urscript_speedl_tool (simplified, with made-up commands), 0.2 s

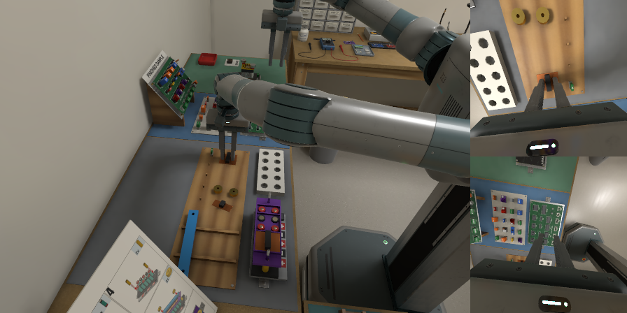R 159 435 1000, -1 100 -1, 99 1 -11, 28. L -6 649 731, 0 100 0, -99 0 12, 23. Base. Camera 669, 2 67 75, 100 -3 0

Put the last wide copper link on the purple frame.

right: speedl(in_tool([0.000, 0.000, 0.000, 0.00, 0.00, 0.00]), a=5)
right: rq_move(200)
left: speedl(in_tool([0.000, 0.001, 0.002, 0.00, 0.00, 0.00]), a=5)
left: rq_move(209)
set_base([0.000, 0.000, 0.00])
